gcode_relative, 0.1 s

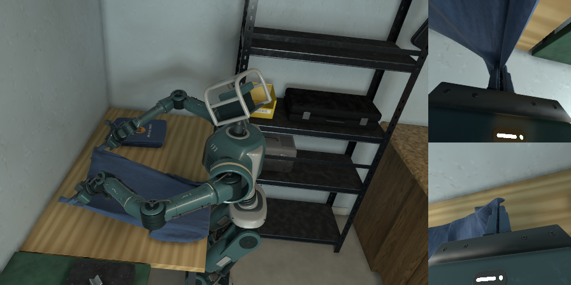R 693 -185 960, 74 -1 -68, -1 -100 0, 2. L 691 207 961, 74 0 -67, 0 100 0, 3. Base. Camera 140 1253 2025, -1 -83 -55, -99 -5 9

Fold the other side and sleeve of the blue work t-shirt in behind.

T1 G91 G1 X-3.3 Y-0.4 Z9.2 A-0.1 B-0.4 C0.0 S0.5
T2 G91 G1 X-3.0 Y-0.4 Z9.3 A0.1 B-0.2 C0.0 S3.1
